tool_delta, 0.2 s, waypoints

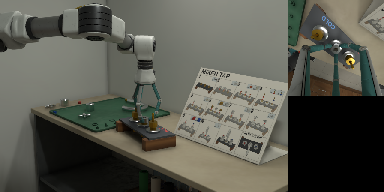R 4 490 1641, -1 100 0, 62 0 -78, 34, tips 0 -24 199, 19 12 199, -21 12 199. Base. Camera 571, 0 24 97, 100 -1 0

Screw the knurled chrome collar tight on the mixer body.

R500500500500500426510t500494500i505502500m496502500 B500500500
